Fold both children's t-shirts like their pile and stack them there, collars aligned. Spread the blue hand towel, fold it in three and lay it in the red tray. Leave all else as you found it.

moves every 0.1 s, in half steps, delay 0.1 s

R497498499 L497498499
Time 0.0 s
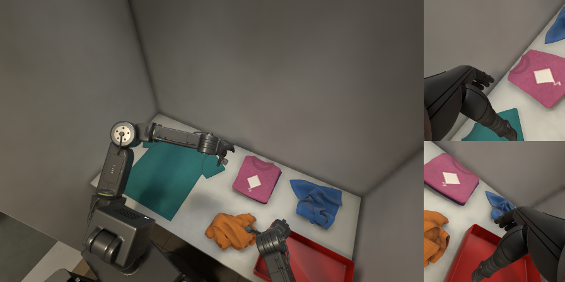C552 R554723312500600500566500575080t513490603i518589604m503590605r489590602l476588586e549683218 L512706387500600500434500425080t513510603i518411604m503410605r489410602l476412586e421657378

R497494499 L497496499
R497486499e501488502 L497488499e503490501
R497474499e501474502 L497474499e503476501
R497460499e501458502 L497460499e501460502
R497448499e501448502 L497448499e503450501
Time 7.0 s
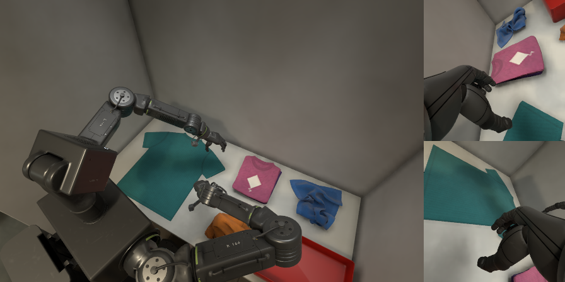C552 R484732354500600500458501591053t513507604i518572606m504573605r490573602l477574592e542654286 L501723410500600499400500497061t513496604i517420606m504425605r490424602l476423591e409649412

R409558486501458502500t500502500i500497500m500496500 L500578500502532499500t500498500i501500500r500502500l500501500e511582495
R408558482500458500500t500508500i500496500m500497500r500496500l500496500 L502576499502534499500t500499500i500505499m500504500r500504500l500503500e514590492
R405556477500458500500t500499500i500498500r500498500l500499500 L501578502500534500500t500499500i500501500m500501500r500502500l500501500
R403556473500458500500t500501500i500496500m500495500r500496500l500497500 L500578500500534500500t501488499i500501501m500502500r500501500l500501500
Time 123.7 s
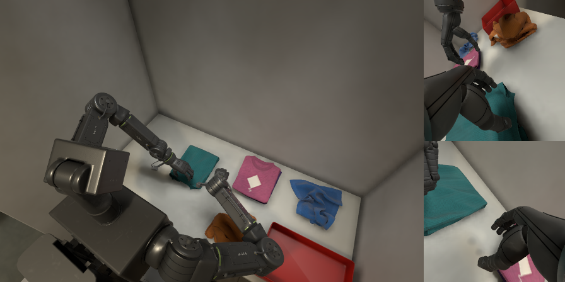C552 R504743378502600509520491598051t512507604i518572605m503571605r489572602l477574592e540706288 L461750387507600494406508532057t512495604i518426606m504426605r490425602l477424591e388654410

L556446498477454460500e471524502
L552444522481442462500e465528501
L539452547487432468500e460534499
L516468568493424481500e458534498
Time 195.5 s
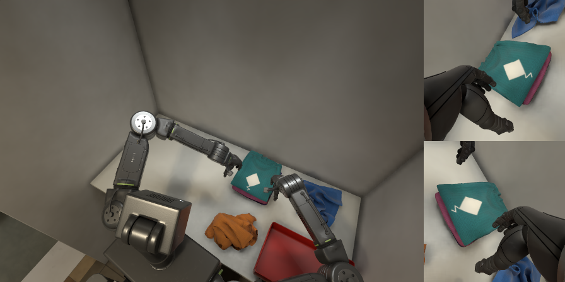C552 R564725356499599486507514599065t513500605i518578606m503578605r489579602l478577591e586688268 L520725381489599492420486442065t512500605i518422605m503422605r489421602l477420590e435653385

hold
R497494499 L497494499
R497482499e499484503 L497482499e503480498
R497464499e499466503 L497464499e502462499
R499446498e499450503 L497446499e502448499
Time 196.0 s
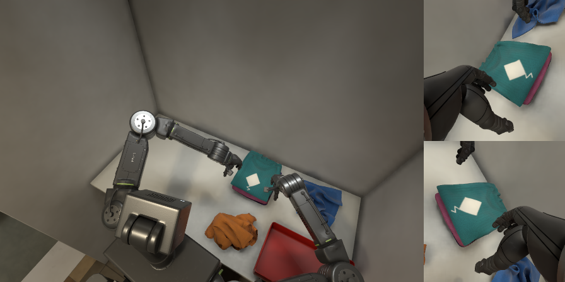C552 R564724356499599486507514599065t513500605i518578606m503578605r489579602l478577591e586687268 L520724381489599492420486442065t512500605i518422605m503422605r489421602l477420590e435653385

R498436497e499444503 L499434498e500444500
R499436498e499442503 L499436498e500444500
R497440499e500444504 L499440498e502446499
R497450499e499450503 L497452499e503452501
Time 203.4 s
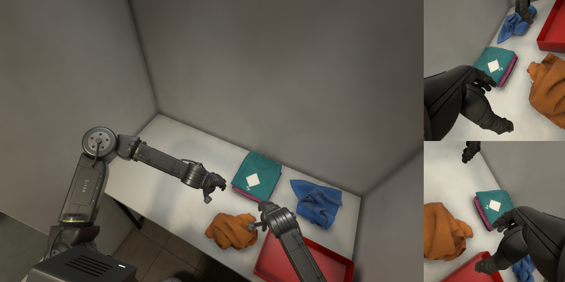C552 R543710320500599489500511599063t513502605i518577606m503577605r489578602l477576591e567671231 L499708346489599492419487443064t512499605i518422605m503423605r489422602l477421590e414636350

R476546484515464502500t500508500i500496500m500497500r500498500 L459492525505510492500t500501500m500501500r500502500l500501501
R477548486515464502500t499500500i500501500m500499500 L458492526505512492500t500501500l500502501
R477550486517464504500t500504500i500498500m500498500l500502500 L457490529506512491500t500501500i500499500l500501501
R480554487517466504500t500497500i500500499m500499500 L454488531506512491500t500495500i500502500m500501500e433508499
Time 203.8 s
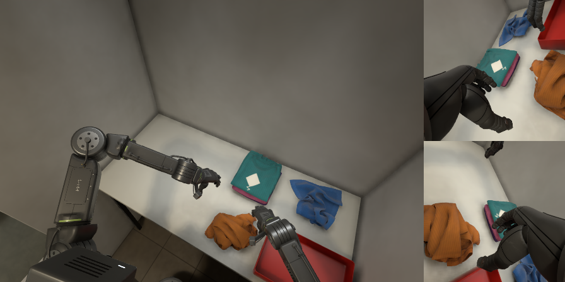C552 R539717318500600498480502598056t513507605i518575606m503575605r489577602l477575591e567676225 L493706351493600496415492448060t512497605i518424605m503424605r489423602l477422591e405637351

R480556487516466507500i500499500r500499500l500501500 L452488532505512490500t500499500i500502500r500501500l500501500e431510496
R481558488516466507500i500499500 L449486532505514490500t500497500m500502500e427514493
R481560488514466508500r500498500l500498501 L447488533506514487500t500492500i500505500m500504500r500502500l500501500e426520492
R482562490514468508500t500505500i500496500m500499500 L445484537506516487500t500499500i500501500m500501500
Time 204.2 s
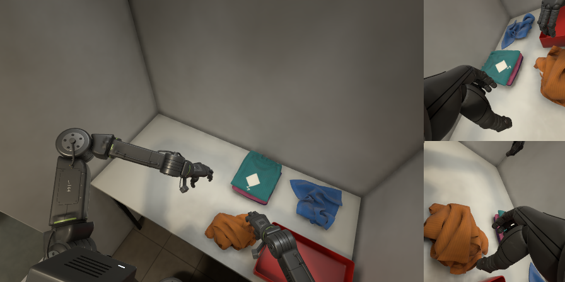C552 R536727316496600508460492591058t513504605i518575605m503575605r489576602l477577591e567681221 L486704357499600499411499455057t513495605i518426605m503425605r489424602l477426592e393639350

R485564491514468508500t500500499i500498500m500498500r500498500l500498500 L440482540507518484500t500494500i500504500m500502500r500503500l499499500
R485568491515468509500t500501500m500499500r500498500l500499500 L437480542507518484500t500503500i500499500r500502500l499497499e410546481
R486570492515470509500t500508500i500495500m500496500r500498500l500499500 L435482543507518481500t500502500i500501500r500502500l500501500e412554477
R489560493513474509500t500503500i500499500m500499500 L441484537507516484500i500499500l500500499
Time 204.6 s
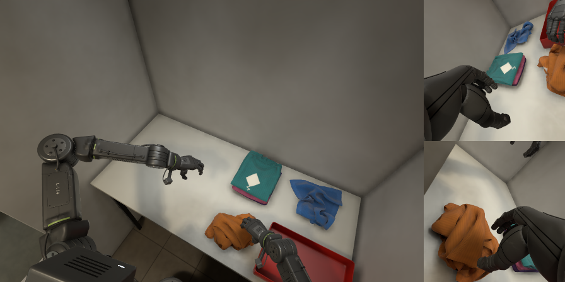C552 R533737315490599514446483582054t513506604i518572605m503573605r489574602l477574592e565687219 L478702363507600502407507463049t513490605i518429605m503427605r489427602l477427592e378644348

R491548496509480506500t500506500i500497500m500498500 L453486530506514487500l500501500
R495528496505488504500t500496500i500502500m500501500 L471490518l499496499
Rm500500499
Rt500496500m500501500
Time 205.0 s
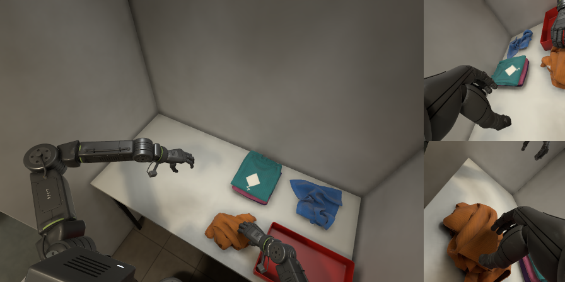C552 R531747315483597519435475572047t513511605i518570605m503571605r489572602l477574592e563694220 L468699369517598505405517473052t512493605i518428605m503428605r489428602l478430593e367651344

Ll500500499
hold
Rm500499500
Rm500499500 Ll499496499
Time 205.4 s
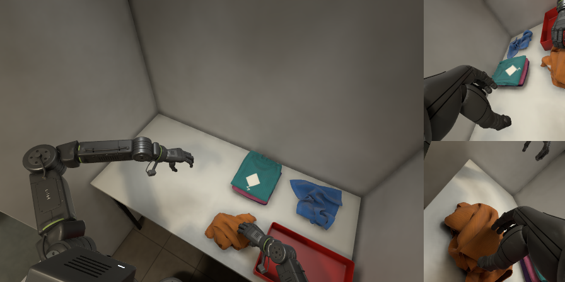C552 R531748315482597519435474571052t513507605i518571605m503572605r489572602l477574592e563694220 L468699370517598505405517473052t512493605i518428605m503428605r489428602l478430593e366651344

hold
L501498497
Ll500500499
hold
L501500497
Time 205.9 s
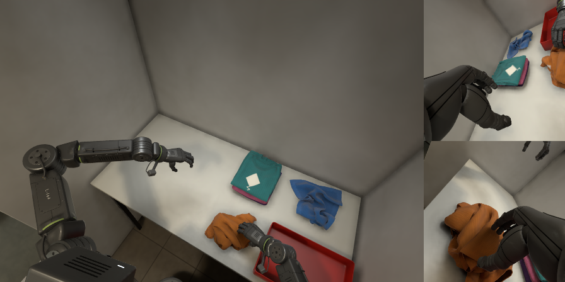C552 R531748315482597519435474571052t513507605i518571605m503572605r489572602l477574592e563694220 L468699370517598505405517473052t512493605i518428605m503428605r489428602l477428593e366651344

Ll499496499
hold
hold
R495510492504500502500 Ll500500499
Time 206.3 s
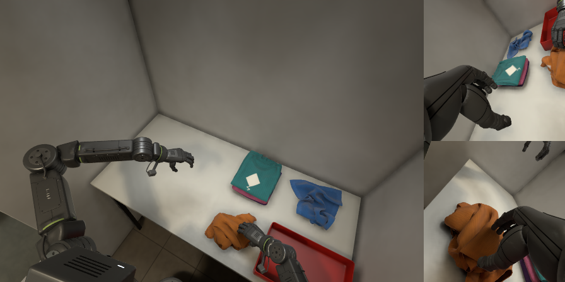C552 R531748315482597519435474571052t513507605i518571605m503572605r489572602l477574592e563694220 L468699370517598505405517473052t512493605i518428605m503428605r489428602l477428593e367651344

R490518485505500504500
R488526481506500506500
R490526485506500506500 Ll499496499
R492526491506500506500
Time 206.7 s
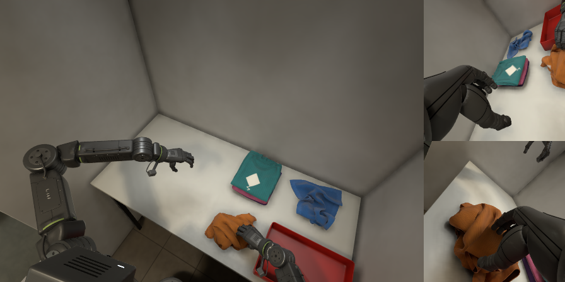C552 R530751313480596521435471570052t513507605i518571605m503572605r489572602l477574592e562695218 L468699370517598505405517473052t512493605i518428605m503428605r489428602l478432593e367651344

R494528494505500504500t500501500i500499500m500499500r500498500l500499500
R495526496505500504500t500504500i500498500r500494500l500494500
R496520498t500501500i500499500r500499500l500499500e494510501 Ll500501500
R499510498504500502500t500504500i500498500m500498500r500496500l500496500e498504504
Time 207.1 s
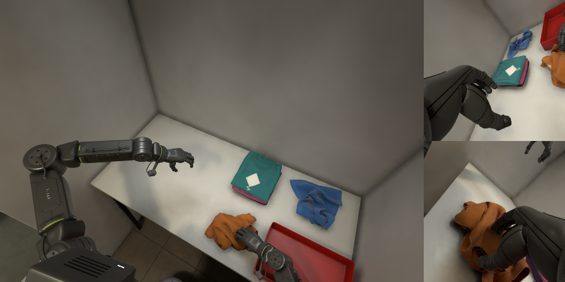C552 R529756312477594524436467569049t513509605i518570605m503571605r489569602l477570592e560699217 L468699370517598505405517473052t512493605i518428605m503428605r489428602l477429593e367651344

R499504498t500508499i500495499m500496499r500496500l500496500 Ll499497499
R499500498t500506500i500496500m500497500
Rt500505500i500496500m500497500r500495500l500496500 Ll499494498
Rt500502500i500497500m500497500r500495500l500496500
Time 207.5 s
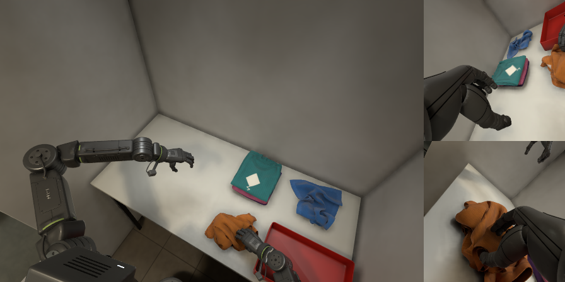C552 R529757312477594525436466569039t513515604i518566605m503568605r489565602l477566592e560699217 L468699370517598505405517473052t512493605i518428605m503428605r489428602l477430593e367651344

R497498499t500503500i500496500m500496500r500495500l500496500
Rt500503499m500496500r500496500l500496500
Rt500505499i500496500m500496500r500497500l500497500
R498498501t501512497i500493499m500494499r500497500l500497500 Ll500501500
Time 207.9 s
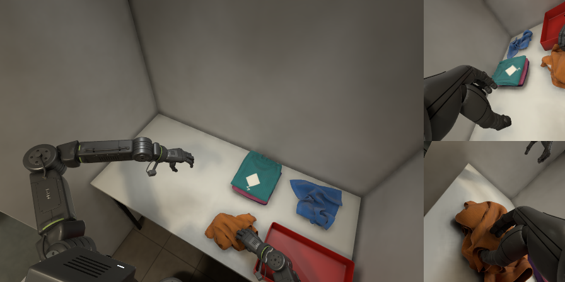C552 R528757312477594525436466569033t513518604i518562605m503564605r489560602l477562592e560699217 L468699370517598505405517473052t512493605i518428605m503428605r489428602l478429593e367651344

Rt501518496i500489498m500493499r500497500l500497500 Ll499497499
R498496501t501517495i500489498m500493499r500497500l500497500
R497496499t501513496i500491498m500494499r500496500l500496500
Rt501508497i500493498m500494499r500495500l500495500
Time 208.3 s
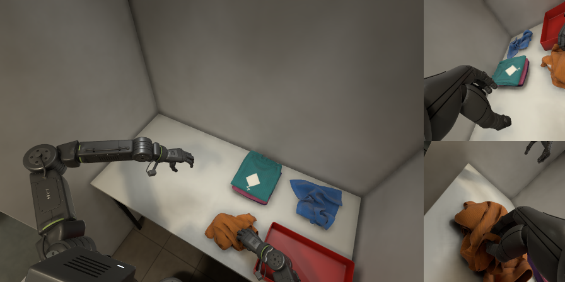C552 R528756313477594525436466569004t514536600i518551603m503556604r489556602l477557592e560699217 L468699370517598505405517473052t512493605i518428605m503428605r489428602l477430593e367651344

Rt500506498m500495499r500495500l500495500
R499498498t500506498i499493498m500496499r500496500l500496500
R499496498t500507498m500496500r500497500l500497500
Ri499492498
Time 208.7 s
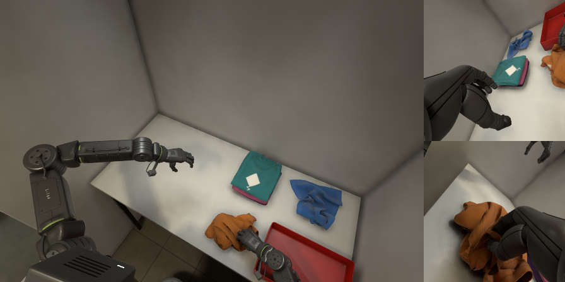C552 R528756313477594525436466569000t514538600i517550604m503551603r489550602l477552592e560699217 L468699370517598505405517473052t512493605i518428605m503428605r489428602l477429593e367651344

R499496498t501508497i500491498m500496499r500497500l500498500
Rt501509496i500490497m500495498r500497500l500497500
Rt501510496r500497500
R501498497i500490497
Rl500499500
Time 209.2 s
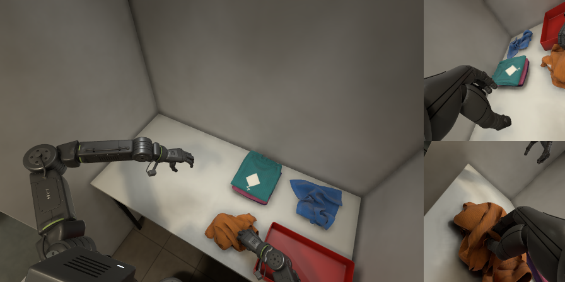C552 R528756313477594525436466569000t514538601i517550605m503549604r489547602l477548592e560699217 L468699370517598505405517473052t512493605i518428605m503428605r489428602l477429593e367651344

Rt501511495i499489496m501495498r500498500l500499500
R499498498i499489496m501495499
Rl500499500
Rm500495498
Rt501512495i499488496m500494498r500498499l500499500
hold
Rl500499500
Rt501513494i500488495l500499500
Rt501514494i500487495
hold
Rm500494497
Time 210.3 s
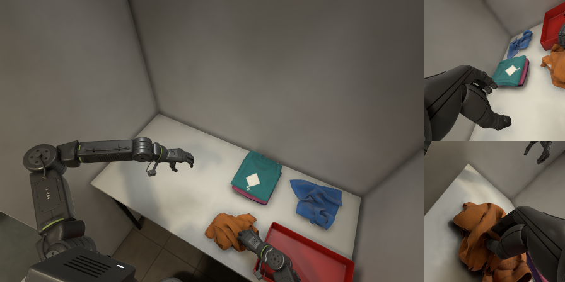C552 R528755313477594525436466569000t515537602i519549606m503548605r489544602l477545592e560699217 L468699370517598505405517473052t512493605i518428605m503428605r489428602l477429593e367651344

Rr500498500l500499500
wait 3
R497484502 L494498499499500498500
R493466504501502502500 L491500501501500497500
R489440509504504502500 L488502503501500494500
R485422514506506506500 L484502505503500493500
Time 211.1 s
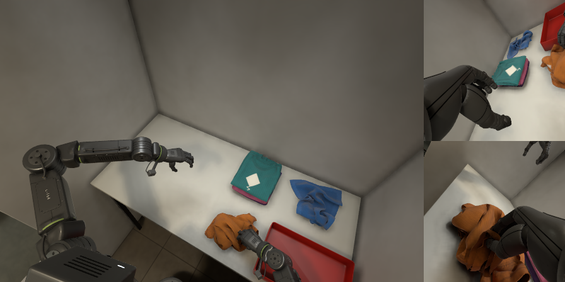C552 R528753313477594525437465569000t515537602i519549606m503548605r489543602l477544592e560698217 L467699370517598505405518473052t512493605i518428605m503428605r489428602l477429593e366651344

R483410518509506506500 L481502507502500492500
R481406519509508506500 L481504507502500492500
R482406521509508506500 L481506507502500492500
R480408522510510508500e511470507 L483506506503500493500
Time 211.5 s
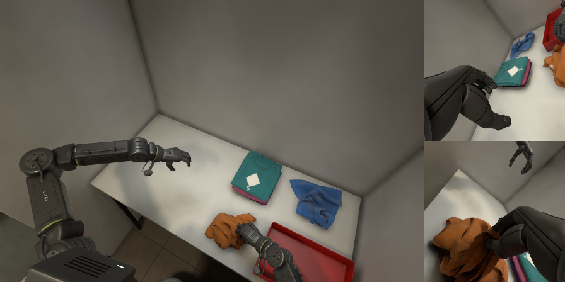C552 R526741316475592529440462570000t515537602i519549606m503548605r489543602l477544592e563694216 L465700371521598506406522473052t512493605i518428605m503428605r489428602l477429593e362654342

R480410524511510510500e511470510 L482504504503500493500
R480410524514512510500e511470510 L483506503501500494500
R478410525514512510500 L483506503501500494500
R476412526515514512500 L483506503501500494500
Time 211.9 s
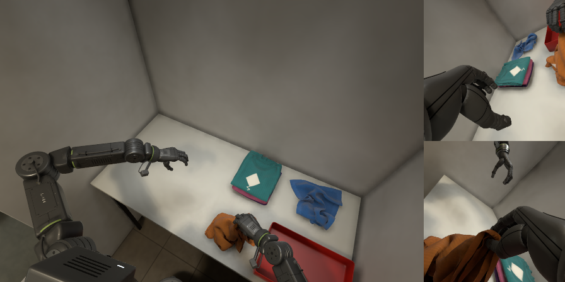C552 R522725320473589536446455571000t515537602i519549606m503548605r489542602l477544592e565688218 L462701373525597507407526474052t512493605i518428605m503428605r489428602l477429593e359656340

R476412529516514511500 L483506503503500493500
R476412529516514511500 L482508502
R476412529518514510500 L484508501501500494500
R479412530518514510500 L484508501501500494500
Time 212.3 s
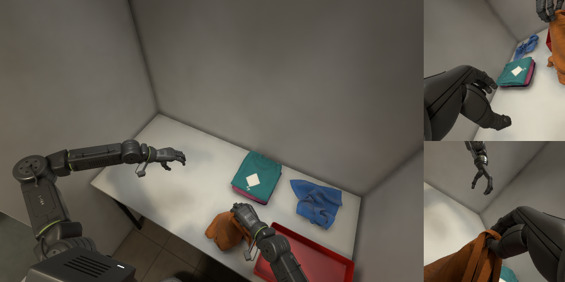C552 R518708326471583547456445571000t515538602i519549606m503548605r489542602l477544592e566684220 L459702374529595508408530474052t512493605i518428605m503428605r489428602l477429593e356658338

R479412530518514510500 L485506502503500493500
R480410529518514510500 L485506502503500493500
R482410528517514508500 L485506502501500494500
R484410527517514508500 L485506502501500494500
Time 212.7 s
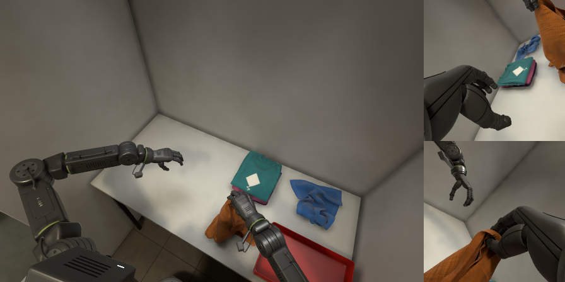C552 R515693332471576557465436568000t514538602i519549606m503548605r489542602l477544592e566681224 L457704374532594509409533474052t512493605i518428605m503428605r489428602l477429593e354660336

R485410528517514508500 L485506502501500494500
R485410528517514508500 L486506500503500493500
R486410527517514508500 L486506500503500493500
R488410526516514507500 L486506500503500493500
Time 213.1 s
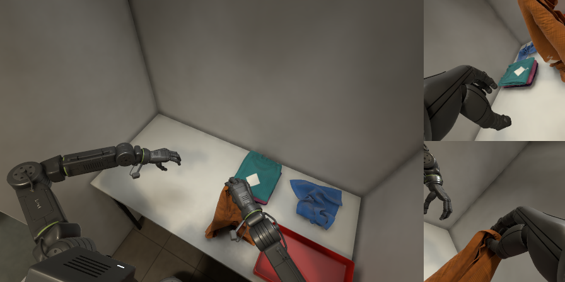C552 R512678338472569566473428564000t514538602i519549606m503548605r489542602l477544592e565684231 L454705375535593510411537475052t512493605i518428605m503428605r489428602l477429593e352662334

R488410526518514506500 L487504501501500494500
R488412526518514506500 L488504500501500494500
R490424522515512505500 L490504499501500494500
R494442518512508504500 L492502498
